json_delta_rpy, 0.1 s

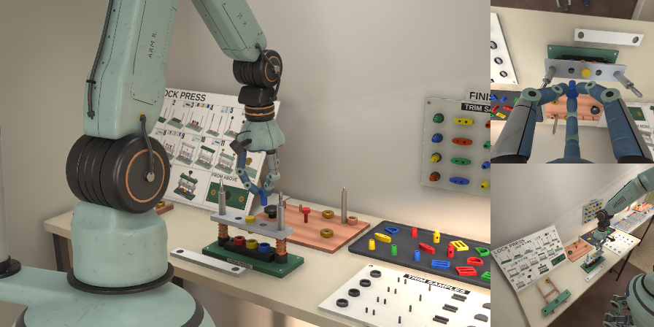R 352 -106 168, 4 -1 -100, 68 74 2, 16, tips 0 -16 146, 14 7 147, -15 8 146. Base. Camera -826 -506 610, 89 33 -30, 34 -94 -3

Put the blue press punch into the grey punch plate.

{"arm": {"position": {"x": -2.1, "y": -0.4, "z": -4.7}, "rotation": {"roll": -0.3, "pitch": -0.1, "yaw": 0.0}, "grip": 0.01}}
